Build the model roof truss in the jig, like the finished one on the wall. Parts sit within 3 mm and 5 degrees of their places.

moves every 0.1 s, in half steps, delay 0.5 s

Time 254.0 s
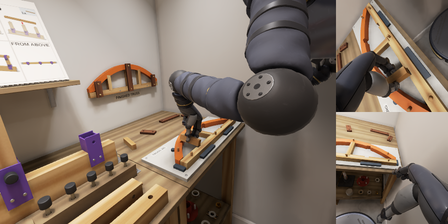C516 R608547411465593485451496587096t515488623i521606624m504606625r487607622l472604602e678534336 L513565392477596486439475425016t515468625i524437625m506438626r490458556l478458551e534513309

L500500503504502490500
L500500500514502488500
L498502496521500484500
L494504495523498484500
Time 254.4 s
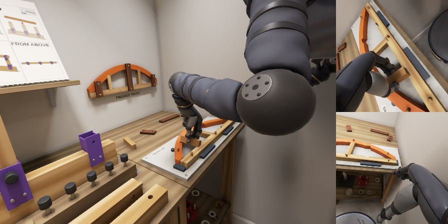C516 R608547411465593485451496587096t515488623i521606624m504606625r487607622l472604602e678534336 L514566392482597483438475426016t514468625i524437625m506438626r490458556l478458551e531514312

L494508495522498485500
L496514496512500490500
L497518497
L500520500
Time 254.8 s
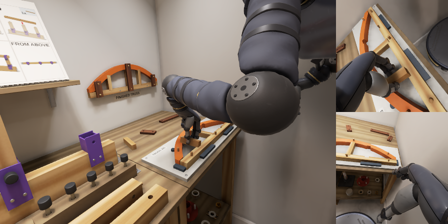C516 R608547411465593485451496587096t515488623i521606624m504606625r487607622l472604602e678534336 L514567392491599488435485426016t515468625i524437625m506438626r490458556l478458551e533513311

L500518500
hold
hold
L499504499
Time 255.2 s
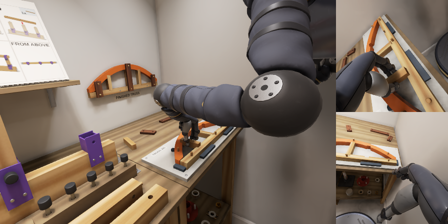C516 R608547411465593485451496587096t515488623i521606624m504606625r487607622l472604602e678534336 L513570391501600500435501424016t515468625i524437625m506438626r490458556l478458551e536514310

hold
L500504500500500500500t501491497i499503499m500505498r500499500
L500502500t500497499i500501499m500502499
L499500499t500501500i500499500m500499500r500501500
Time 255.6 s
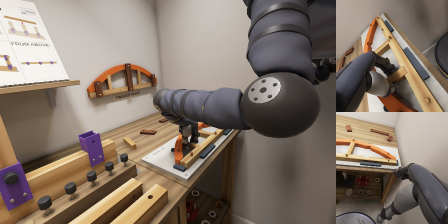C516 R608547411465593485451496587096t515488623i521606624m504606625r487607622l472604602e678534336 L513571391501600500435501424016t515468625i524437625m506438626r490458556l478458551e536514310

L499498499t500502500i500498500m500498500r500501500
L500494500t500503500i500497500m500497500
L500474500t500504500i500496500m500496500
L496452502t500510500i500490501m500490500r500500503l500501504
L471440508501504501500i500493501r500501503l500501503e472490504
L443444518504506504500i500496500r500501507l501502506
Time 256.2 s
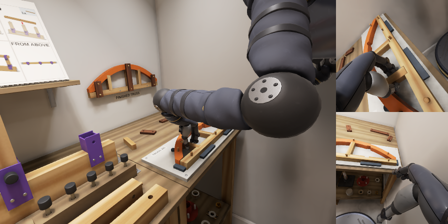C516 R608547411465593485451496587096t515488623i521606624m504606625r487607622l472604602e678534336 L513571391501600501435501424019t515470625i524436625m506437626r490458556l478458551e536514310

L413470526506510505500t500502500l500500503
L392494531507512507500l500500503
L385504535509512508500m500500499r500500502l500500502
L387506534509512508500r500500502
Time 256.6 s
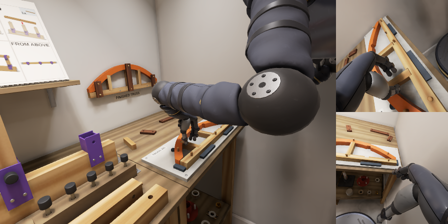C516 R608547411465593485451496587096t515488623i521606624m504606625r487607622l472604602e678534336 L510562392500600501434501425036t515478625i524427626m506428626r490459559l478459553e532512310

L388506532509512508500t500499500r500500502
L389508534507512510500l501500501
L395516530507512510500r500500501
L403524527506510508500
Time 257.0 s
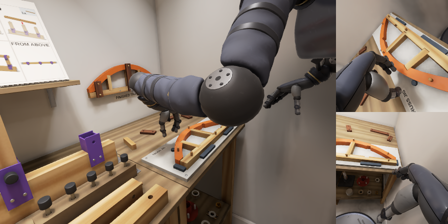C516 R608547411465593485451496587096t515488623i521606624m504606625r487607622l472604602e678534336 L488559399495600507428502431039t515480625i524427625m506426626r490460564l478460557e517511319

L427530519504508507500l500501501
L452528513
L479518505500502503500
hold
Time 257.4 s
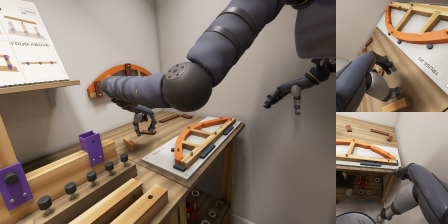C516 R608547411465593485451496587096t515488623i521606624m504606625r487607622l472604602e678534336 L460562407490598515421501439038t515480625i524427625m506426625r490460566l479460559e502507335

hold
hold
L500522500t500494499i500503500m500503500
L499540499500498500500i500504500m500504500
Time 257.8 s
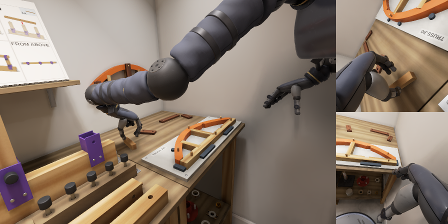C516 R608547411465593485451496587096t515488623i521606624m504606625r487607622l472604602e678534336 L451566410489598517419500442038t515480625i524427625m506426625r490460566l478461560e496505346

L497540500i500504500
L497528503t500497500i500504500m500504500
L500514503t500497500i500504500m500504500
Li500504500m500504500
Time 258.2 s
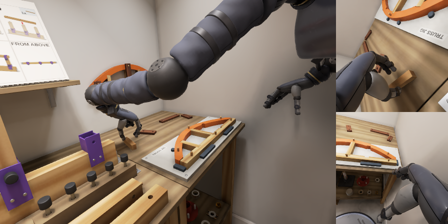C516 R608547411465593485451496587096t515488623i521606624m504606625r487607622l472604602e678534336 L451568410488598517419500442037t515479625i524428625m506427625r490460566l478461560e497506347

Lt500497500i500504500m500504500
L500498500t500497500i500504500m500504500
Lt500497500i500504500m500504500
Lt500497500i500504500m500504500
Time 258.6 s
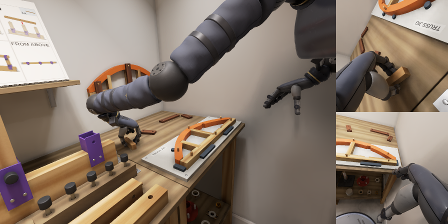C516 R608547411465593485451496587096t515488623i521606624m504606625r487607622l472604602e678534336 L451575410488598516419500441025t515473624i524433625m506432625r490460566l478461560e497507350

Lt500501500i500499500m500504500
Lt500498500i500501500m500500499
L500486500t501493498i499503499m500501499r500500498l501499498
L499458501t501487496i499506498m500503498r500500497
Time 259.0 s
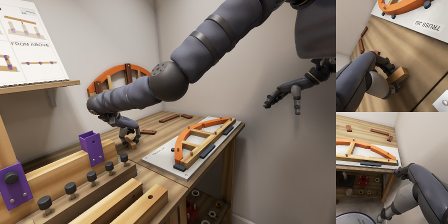C516 R608547411465593485451496587096t515488623i521606624m504606625r487607622l472604602e678534336 L451575410488598516419500441018t515470624i524438625m506437625r490460566l478461560e497507350

L514434505499498501500l501500497
L543422510497496503500t501490497i499506498m500505498r500500497l501500497
L576436516497494506500r500500497
L608468525496490507500r500500497l500500498
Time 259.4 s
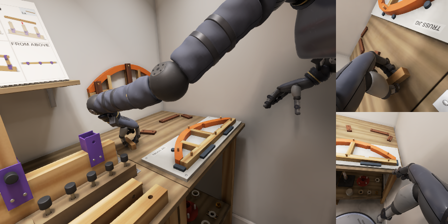C516 R608547411465593485451496587096t515488623i521606624m504606625r487607622l472604602e678534336 L451574410488598517419500441018t515470624i524438626m506437625r490460566l479461559e497507349

L626492530495488509500r500500497l500500498
L630500534495490509500
L630500534496490507500r500499497l500499498
L631500532496488507500
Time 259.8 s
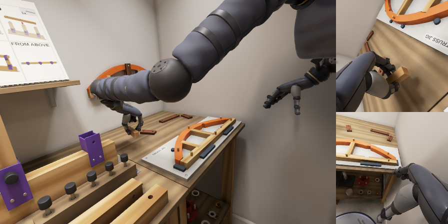C516 R608547411465593485451496587096t515488623i521606624m504606625r487607622l472604602e678534336 L459559412485598515421497439016t515469624i524438625m506437625r490460562l479460556e500507338

L631500532496488507500
L631498532497490509500r500499498l500499498e540536510
L630498531497490509500e545542523
L630500531496488510500e548544534
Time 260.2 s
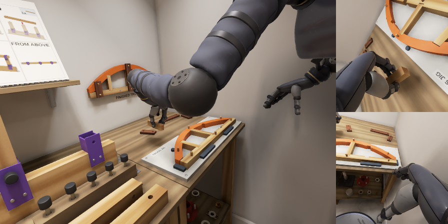C516 R608547411465593485451496587096t515488623i521606624m504606625r487607622l472604602e678534336 L491558420476597508428487432016t515469624i524438625m506438625r490459558l479460553e510513330

L627500531496488510500r499498499l500499500e552546543
L624500531497488509500e558548552
L600510525499492507500e557538542
L563526515499496504500
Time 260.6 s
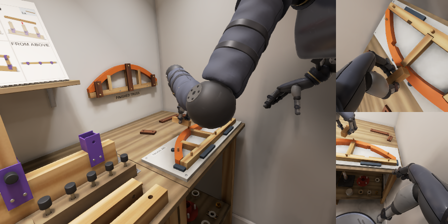C516 R608547411465593485451496587096t515488623i521606624m504606625r487607622l472604602e678534336 L516558426469595503434481427016t515469624i524438625m506438625r490459556l478459551e519520332

L531530507499498501500
L510516501
L500504500
L500500500500500500500
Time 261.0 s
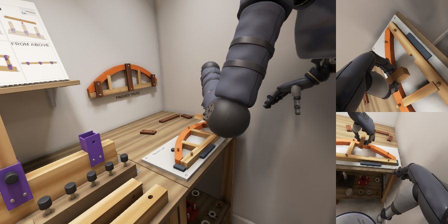C516 R608547411465593485451496587096t515488623i521606624m504606625r487607622l472604602e678534336 L544560432462593498442475422016t515469624i524438625m506438625r490457556l478458551e532530342

L500500500
hold
hold
hold
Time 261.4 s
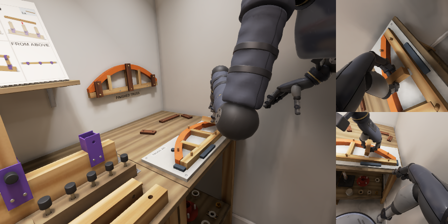C516 R608547411465593485451496587096t515488623i521606624m504606625r487607622l472604602e678534336 L546563433462592498443474422016t515469624i524438625m506438625r490457556l478458551e535531342

L496500499
hold
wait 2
L499508501501500496500
L499514501504500493500
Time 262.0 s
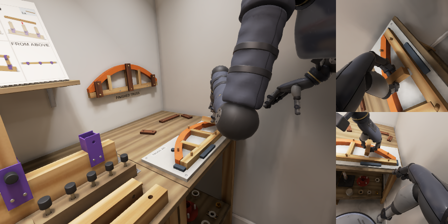C516 R608547411465593485451496587096t515488623i521606624m504606625r487607622l472604602e678534336 L546563433462592497443474422016t515469624i524438625m506438625r490457556l478458551e535531342

L500512500503502494500
L501510499
L503506497
L506502497499500499500
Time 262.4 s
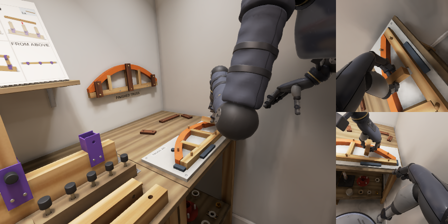C516 R608547411465593485451496587096t515488623i521606624m504606625r487607622l472604602e678534336 L546564433464593498443476422016t515469624i524438625m506438625r490457556l478458551e535531342

L503502500494500492500
L499504501490500488500
L500502503495500490500
L502500504504500490500
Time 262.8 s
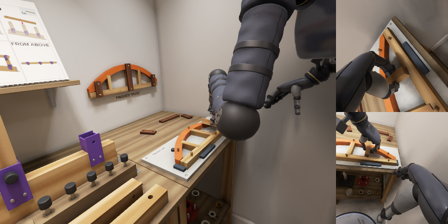C516 R608547411465593485451496587096t515488623i521606624m504606625r487607622l472604602e678534336 L546566433465594499442478422016t515469624i524438625m506438625r490457556l478458551e534530340

L500502500515500487500
L497502494522500482500
L496504493523500481500
L494508495521500484500
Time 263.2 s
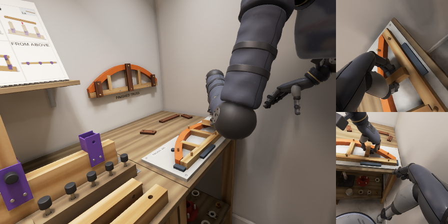C516 R608547411465593485451496587096t515488623i521606624m504606625r487607622l472604602e678534336 L546567433471596495440478423016t515469624i524438625m506438625r490457556l478458551e533531342

L496514496511500491500
L497518497
L499520499
L499518499
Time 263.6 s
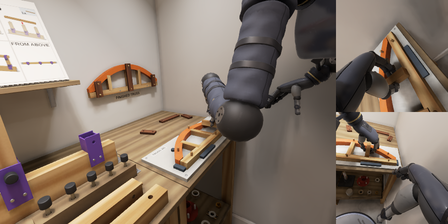C516 R608547411465593485451496587096t515488623i521606624m504606625r487607622l472604602e678534336 L546567433483598509438497421016t515470624i523439625m506439624r490457556l478458551e533528333

L499510499
hold
hold
Lt501495499i500503499m500502499
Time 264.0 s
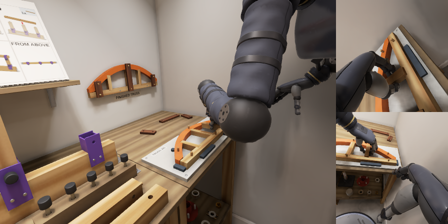C516 R608547411465593485451496587096t515488623i521606624m504606625r487607622l472604602e678534336 L546571433487598514438503421016t515469624i523439625m506438624r490457556l478458551e534526330

L500498500t500501500i500501500m500501500
L500496500t500502500i500499500m500499500
L500490500t500503500i500497500m500497500
L500468500t500503500i500496500m500496500e501500499
L497448506t500508500i500491500m500492500r500501502l500501501
L487442537499504499500t500513500i500486500m500486500r501503503l501502505
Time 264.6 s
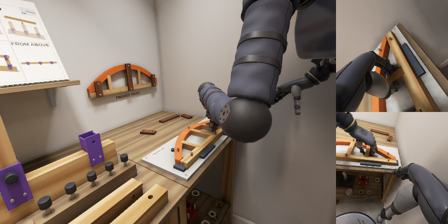C516 R608547411465593485451496587096t515488623i521606624m504606625r487607622l472604602e678534336 L546572432487598514438503421016t515469624i524438625m506438625r490457556l478458551e534526330

L473448573494510497500i500488500r500501505l500501503
L461472600491514495500r500501503l501502505e442508627
L454496616491516495500i500497500r500499505l501501504e452500639
L455504622491518495500r500501505e462490643
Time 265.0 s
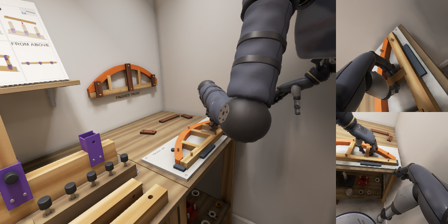C516 R608547411465593485451496587096t515488623i521606624m504606625r487607622l472604602e678534336 L545567433487598514439503421024t515473624i524435625m506434625r490457556l478458551e533526331

L455502622491518495500r500501505e472480644
L455502622494518495500m500500501r500500502l500500502e485468642
L455506619494516495500r500500501e496458639
L460514605494514495500
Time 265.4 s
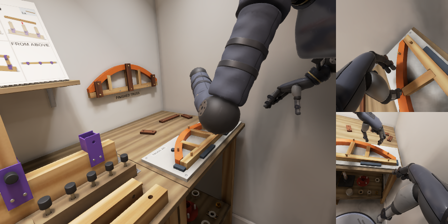C516 R608547411465593485451496587096t515488623i521606624m504606625r487607622l472604602e678534336 L538559453491599509431501428049t515485624i524421625m507421625r490459561l478461557e521528357

L466522589496512496500
L473526576497510497500
L479532557499508499500
L486530536497504500500
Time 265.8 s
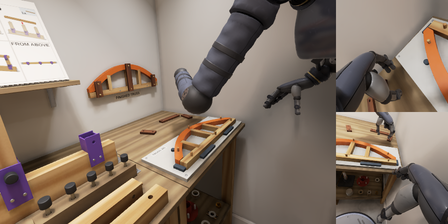C516 R608547411465593485451496587096t515488623i521606624m504606625r487607622l472604602e678534336 L528560480497600504422500438050t515485624i524421625m507421625r490459566l479461560e518521389

L495516514
hold
L500502497501500501500
hold
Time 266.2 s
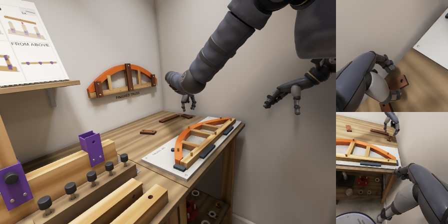C516 R608547411465593485451496587096t515488623i521606624m504606625r487607622l472604602e678534336 L521566497500600500417500445050t515485624i524421625m507421626r490460566l479461560e521509412

hold
hold
hold
L501498501
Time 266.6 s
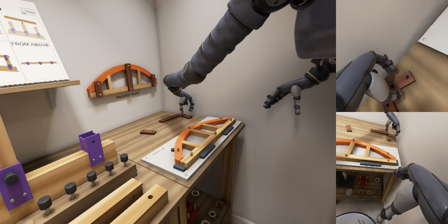C516 R608547411465593485451496587096t515488623i521606624m504606625r487607622l472604602e678534336 L521568499500600499416500445050t515485624i524421625m507421626r490460566l479461560e522506415

hold
hold
hold
L499520499t500495501i500505500m500506500
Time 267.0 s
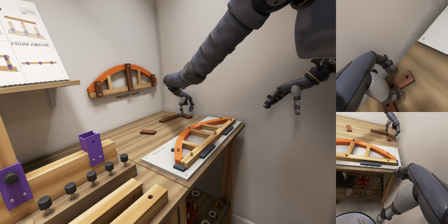C516 R608547411465593485451496587096t515488623i521606624m504606625r487607622l472604602e678534336 L521568499500600500416500445050t515485624i524421625m507421626r490460566l479461560e522506415

L496540499
L497538500t500495500i500505500m500506499
L501526501t500495500i500505500m500506500
L501514501t500496500i500505500m500505500
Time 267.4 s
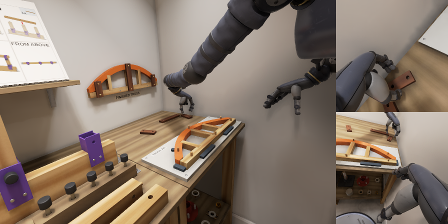C516 R608547411465593485451496587096t515488623i521606624m504606625r487607622l472604602e678534336 L521568499500600500416500445049t515485624i524421625m507421626r490460566l479461560e522506416

Lt500496500i500505500m500505500
Lt500496500i500505500m500505500
Lt500495500i500505500m500505500
Lt500500499i500505500m500500499
